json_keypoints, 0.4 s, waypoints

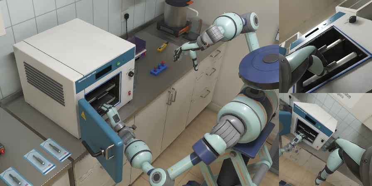R 378 70 1337, 0 0 -100, 100 0 0, 96, tips 15 -12 123, 21 106 124, 4 106 125, -13 107 122. L 707 301 1008, 97 -8 -21, -21 2 -98, 1, tips 15 -37 124, 19 -53 125, 3 -54 125, -12 -53 122. Camera -187 1220 2156, 45 -63 -63, -78 -62 6
{"right": {"points": [377.8, 70.3, 1456.8, 319.6, 70.4, 1336.9, 435.6, 70.1, 1336.7], "thumb": [14.9, -12.0, 123.1], "index": [21.1, 105.6, 124.2], "middle": [3.9, 106.3, 125.3], "ring": [-12.6, 106.7, 121.6]}, "left": {"points": [590.3, 310.9, 1033.1, 705.1, 301.3, 997.6, 709.4, 300.9, 1018.1], "thumb": [14.7, -37.5, 124.0], "index": [19.1, -53.1, 125.5], "middle": [3.4, -53.7, 124.7], "ring": [-12.4, -53.0, 121.6]}}

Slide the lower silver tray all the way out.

{"right": {"points": [377.5, 70.9, 1456.9, 319.5, 71.0, 1336.9, 435.5, 70.7, 1336.8]}, "left": {"points": [446.2, 312.3, 1034.7, 560.9, 302.7, 999.4, 565.2, 302.4, 1018.9], "thumb": [18.3, -65.0, 111.1], "index": [19.4, -35.8, 117.7], "middle": [4.4, -47.0, 120.9], "ring": [-11.9, -49.5, 120.6]}}
